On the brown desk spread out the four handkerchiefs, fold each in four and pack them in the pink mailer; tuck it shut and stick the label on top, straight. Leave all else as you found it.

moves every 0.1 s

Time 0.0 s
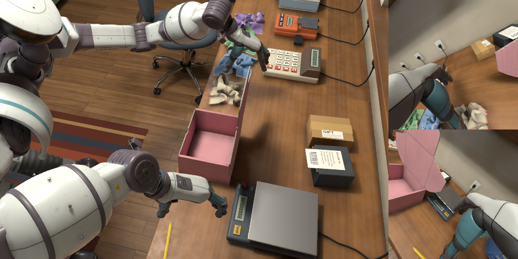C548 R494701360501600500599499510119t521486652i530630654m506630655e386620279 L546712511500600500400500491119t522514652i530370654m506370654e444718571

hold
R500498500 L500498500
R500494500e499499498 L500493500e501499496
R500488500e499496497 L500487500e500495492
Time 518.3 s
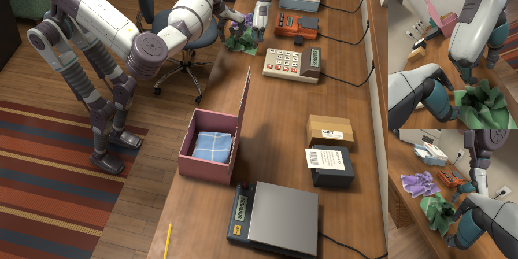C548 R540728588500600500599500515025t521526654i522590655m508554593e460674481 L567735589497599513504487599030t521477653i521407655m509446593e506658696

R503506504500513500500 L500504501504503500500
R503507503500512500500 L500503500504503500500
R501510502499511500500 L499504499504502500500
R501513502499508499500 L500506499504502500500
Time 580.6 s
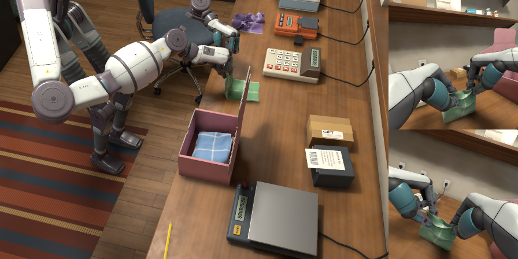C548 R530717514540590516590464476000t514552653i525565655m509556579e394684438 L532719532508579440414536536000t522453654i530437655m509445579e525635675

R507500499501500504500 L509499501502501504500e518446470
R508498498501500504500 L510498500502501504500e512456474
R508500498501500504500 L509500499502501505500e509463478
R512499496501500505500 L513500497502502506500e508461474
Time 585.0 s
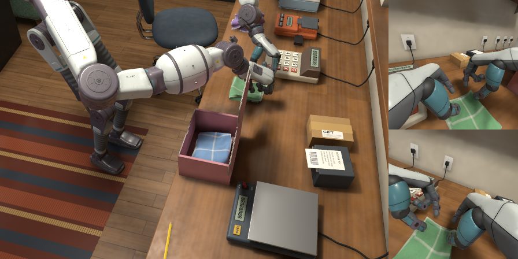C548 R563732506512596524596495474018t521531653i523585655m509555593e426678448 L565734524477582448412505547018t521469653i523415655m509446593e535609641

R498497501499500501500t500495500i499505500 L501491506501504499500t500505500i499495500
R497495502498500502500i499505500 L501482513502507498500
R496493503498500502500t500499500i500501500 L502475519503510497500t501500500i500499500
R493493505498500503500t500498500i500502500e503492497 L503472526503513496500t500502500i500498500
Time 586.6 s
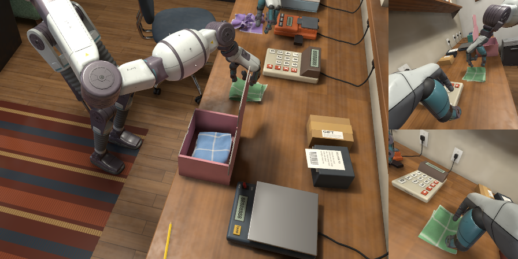C548 R547729517496599514596507474029t521524653i522592655m509555593e429675447 L572712584481596480465512593030t521477653i522408654m509446593e513617699

R491502507498499503500 L508501543501509495500e485507519
R491504507498500503500 L509503544501509495500e486506517
R490507507 L509505544501509495500e487507515
R492506506498500502500 L510503543500508495500e487505514
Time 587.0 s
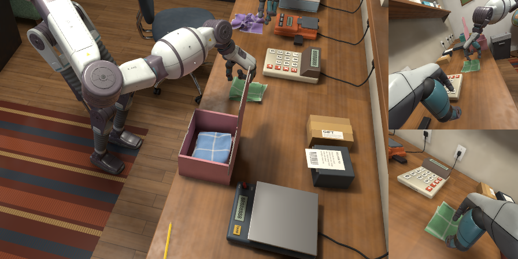C548 R543730520493599512596510474029t521524653i522592655m509555593e429676448 L577713602486598483478514597030t521477653i522407654m509446593e507620707

R493507505498500503500 L508505543501508495500e489504512
R494510505 L507508542501508496500e490504510
R496511503499499501500 L508508541501507496500e491504509
R497513502 L507510537501506496500e493503507
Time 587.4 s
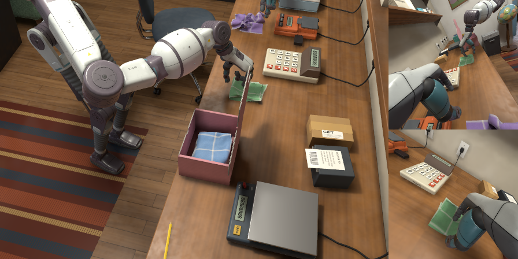C548 R541734521491599510596512475029t521524653i522592655m509555593e430676449 L580716620491598484490515598030t521477653i522407654m509446593e502622712

R497517502500500501500 L505513531501505496500
R499513501e499503502 L503510521
R500507500 L502506513501502499500
R500503500 L501503506
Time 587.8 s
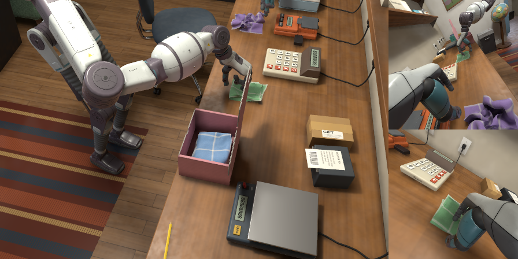C548 R540739522490599510596512475029t521524653i522592655m509555593e429678450 L582720628494599485495514599030t521477653i522407654m509446593e500623714

R499502500
hold
hold
R500501500
R500502500
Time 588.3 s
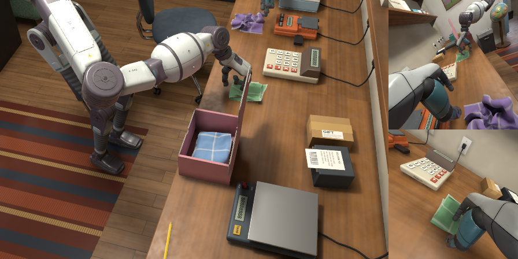C548 R540739522490599510596512475029t521524653i522592655m509555593e429678450 L582720628494599486495514599030t521477653i522407654m509446593e501623714

R500503500
R500503500
R500503500
R500503500
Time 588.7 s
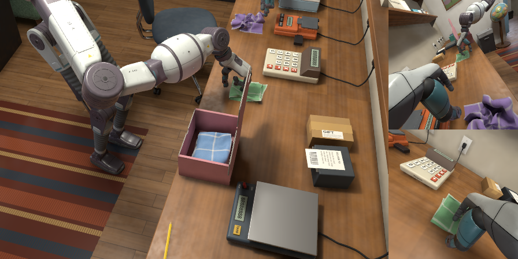C548 R540740522490599510596512475028t521524653i522592655m509555593e429679450 L582720628494599486495514599030t521477653i522407654m509446593e501623714

R500504500
R500500500
hold
Ri500501500
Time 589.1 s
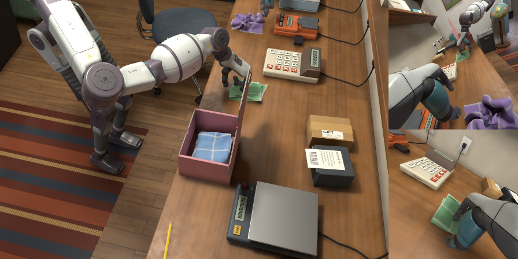C548 R540740522490599510596512475028t521524653i522592655m509555593e429679450 L582720628494599486495514599030t521477653i522407654m509446593e501623714

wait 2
Ri500502500
Rt500499500
R498500501
R495500501
R490501502
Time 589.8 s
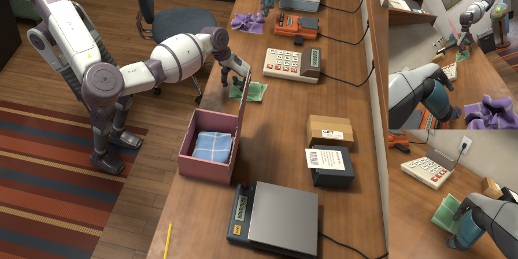C548 R539740522490599510596512475030t521523653i522593655m509555593e428679450 L582720628494599486495514599030t521477653i522407654m509446593e501623714

R486501503
R483501505
R481502505i499500500
R481502505
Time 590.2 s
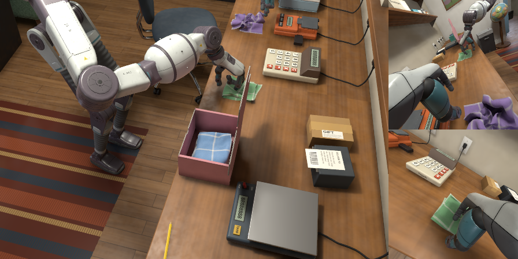C548 R533740524490599510596512475030t521523653i522594655m509555593e424681449 L582720628494599486495514599030t521477653i522407654m509446593e501623714

R481502504e491500494
R481502504500500500500i500499500
R480502505i500498500
R480502506500500499500
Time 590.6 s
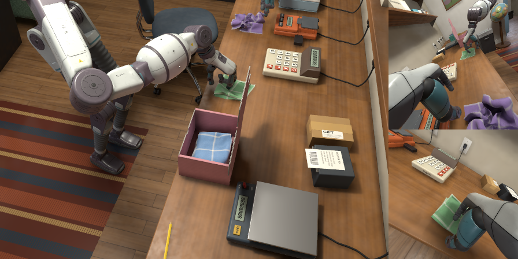C548 R525741526491599510596511474031t521523653i521594655m509555593e419681446 L582720628494599486495514599030t521477653i522407654m509446593e501623714

R480503505i500498500
R480503505499500499500
R479503505499500499500i500498499
R477503506499500497500e485503495
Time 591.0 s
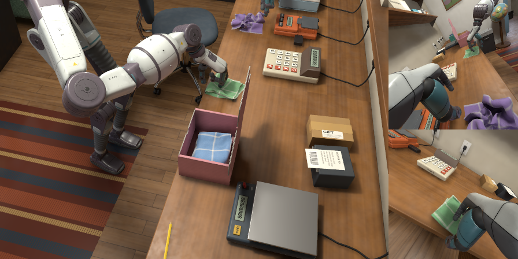C548 R517741528494599509596508474030t521523653i522593654m509555593e414684445 L582720628494599486495514599030t521477653i522407654m509446593e501623714

R477504506499500495500i500498500
R480504505498499493500
R485505504498499492500
R491506502497500489500
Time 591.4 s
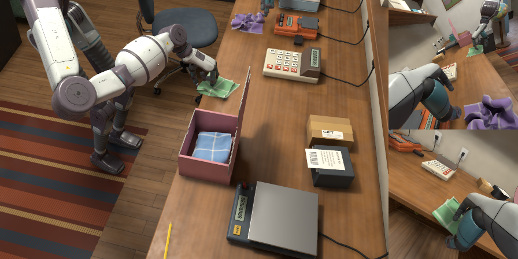C548 R509742530504600506597497475030t521523653i522592655m509555593e406686444 L582720628494599486495514599030t521477653i522407654m509446593e501623714

R495506501497500487500i500499500
R497507501497500486500e482510501
R498507501496500485500
R498507501496500485500
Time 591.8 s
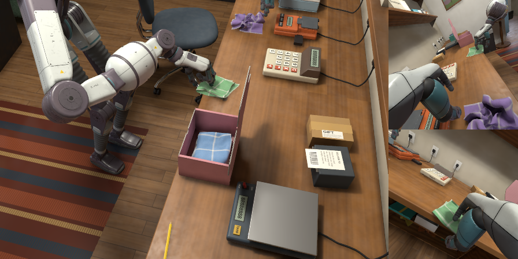C548 R509744530524597501594477475029t521523653i522592655m509555593e398690444 L582720628494599486495514599030t521477653i522407654m509446593e501623714

R498507501496500485500
R499507500496500485500
R499507501496500485500e483511505
R499507501497499485500i499500500
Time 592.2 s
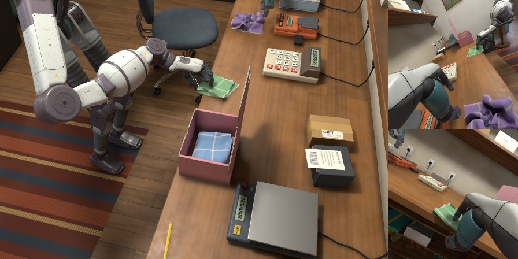C548 R509746530544590495587456477029t521523653i522592655m509555593e391696447 L582720628494599486495514599030t521477653i522407654m509446593e501623714

R500506500497499485500i499501500
R500507500496500485500
R500507500496500485500
R501506501497500487500e492509508
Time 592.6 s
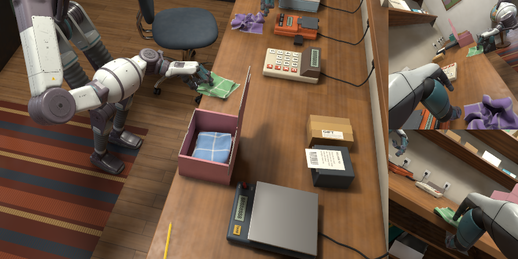C548 R509748529562578491576438480030t521523653i522593655m509555593e384701450 L582720628494599486495514599030t521477653i522407654m509446593e501623714

R502505501497500489500e496507506
R501504500498500492500
R500503500499500495500i500499500
Ri500499500
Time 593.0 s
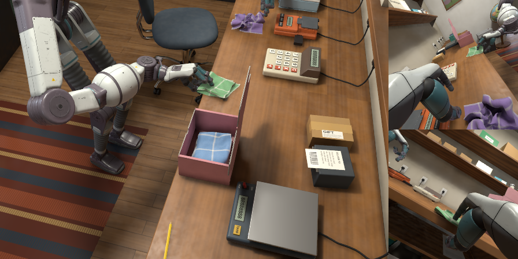C548 R510749529571570489568429482030t521523653i521593655m509555593e383703452 L582720628494599486495514599030t521477653i522407654m509446593e501623714

hold
hold
hold
R501500501499504500500
R501500503499508500500
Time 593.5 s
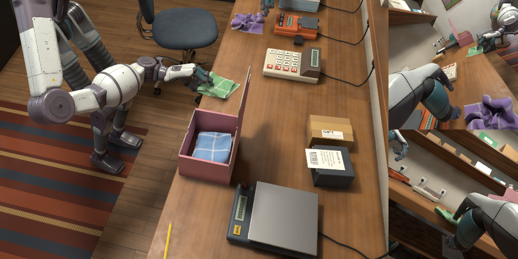C548 R510749529571569487567428481030t521523653i522593655m509555593e383704453 L582720628494599486495514599030t521477653i522407654m509446593e501623714

R501501505499511500500
R501500505499512500500
R501500505498511501500i500499500e509515521
R501500504498510501500
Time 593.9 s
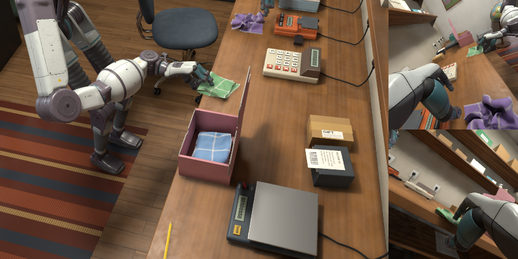C548 R510749531568569475563428472030t521523653i522593655m509555593e385711462 L582720628494599486495514599030t521477653i522407654m509446593e501623714

hold
hold
R500500500500501500500
hold
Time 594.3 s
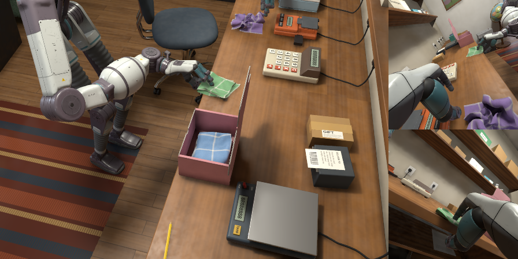C548 R511749531566569471562428469030t521523653i522593655m509555593e387713465 L582720628494599486495514599030t521477653i522407654m509446593e501623714

hold
R499500500t500502500i500498500
R499499500t500505500i500495500
R498498500
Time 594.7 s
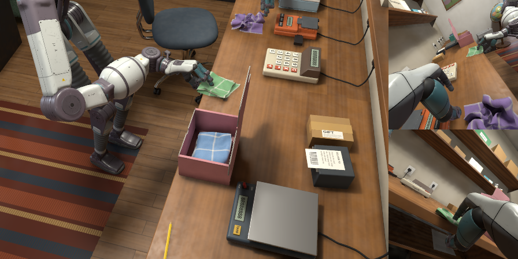C548 R510749531566569471562428469027t521525653i522591655m509555593e386713465 L582720628494599486495514599030t521477653i522407654m509446593e501623714

R498497500t500504500i501494500
R498498500t500504500i501494500
R499498500t500504500i501494500
R499498500t500504500i500494500
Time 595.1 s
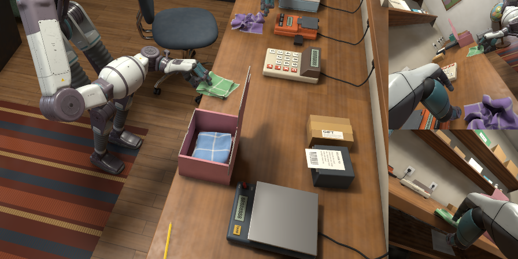C548 R510747531566569471562428469019t521530653i523585655m509555593e386713465 L582720628494599486495514599030t521477653i522407654m509446593e501623714

R499497499t500504500i500494500
R499496499t500504500i501494500
R499495500t500504500i501493500
R499494500t500504500i501493500
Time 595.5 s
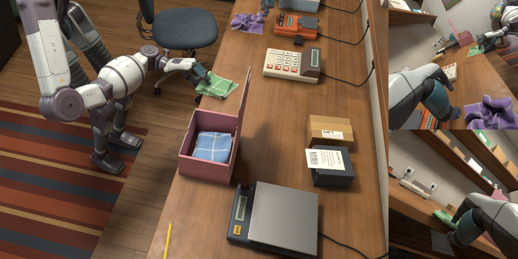C548 R509746531566569471562428469011t521535653i524578655m509555593e386712464 L582720628494599486495514599030t521477653i522407654m509446593e501623714

R500492500t500505500i501494500
R501492500t500505500i501493500e503497496
R501492499t500505500i501494500
R502492499t500505500i501493500
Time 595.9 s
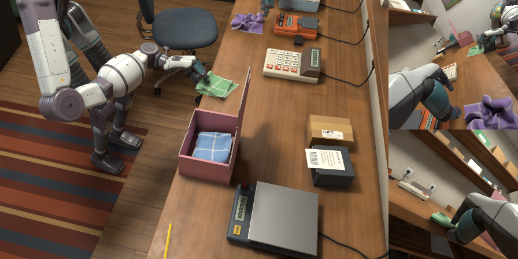C548 R509743531566570471562428469001t522541653i525570656m509555593e386712463 L582720628494599486495514599030t521477653i522407654m509446593e501623714

R502491499t500505500i501493499
R502491499t500505500i501493499
R502492499t500506500
R502496499t499506500i500496499
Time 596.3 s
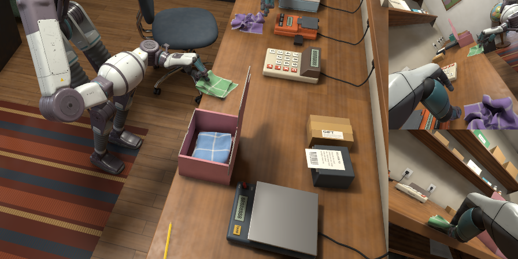C548 R510739530566569471562428469000t522544654i526564655m509555593e387711463 L582720628494599486495514599030t521477653i522407654m509446593e501623714

Rt500506498i500495498
Rt501513496i502488496m500500497
Rt502519494i503480493m500499496
Rt502520493i503479492m500500496
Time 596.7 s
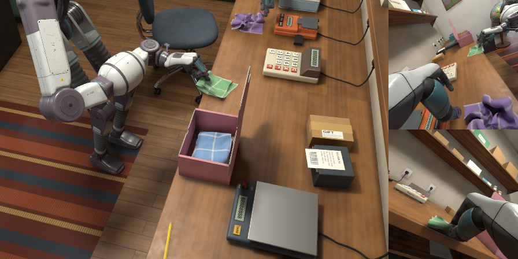C548 R510739530566569471562428469000t521545654i525564655m509554590e387711463 L582720628494599486495514599030t521477653i522407654m509446593e501623714

Ri504480492m500500496
Rm500500496
Rm500500496
Rm500500496
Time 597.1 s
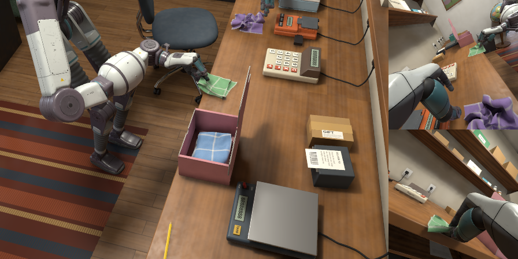C548 R510739530566569471562428469000t515546653i526561654m509554585e387711463 L582720628494599486495514599030t521477653i522407654m509446593e501623714

Rm500500496
R500499500500499500500m500500496
R501497500500498501500m500501497
R503493498501497502500m500501498
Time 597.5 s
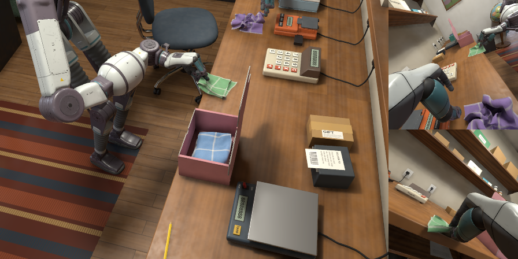C548 R510738530566570471563428470000t515546653i526561654m509555580e387710462 L582720628494599486495514599030t521477653i522407654m509446593e501623714

R505488497502494504500e504487484
R507483496503492506500e506480478
R508478495504490508500e507476474
R509475495505489509500e506473473
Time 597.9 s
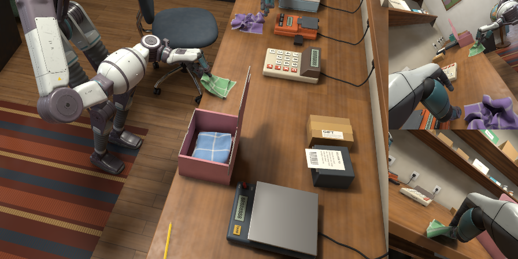C548 R513732529563576481571435474000t515546653i526561654m509556579e389703454 L582720628494599486495514599030t521477653i522407654m509446593e501623714

R509474495505488509500e507471472
R510471493504489508500e509467472
R508471491503489509500e512465472
R508467487502490510500e513460471
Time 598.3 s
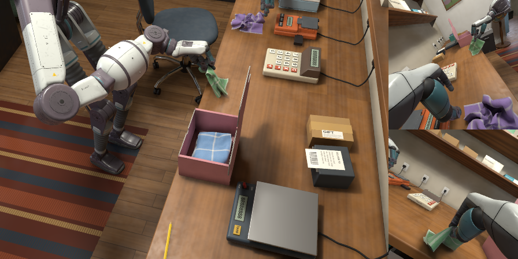C548 R516721527555584495582445483000t515546653i526561654m509556579e393690443 L582720628494599486495514599030t521477653i522407654m509446593e501623714

R507465482501491511500e511455470
R506462477501491511500
R504464473501491512500
R503466470501491512500
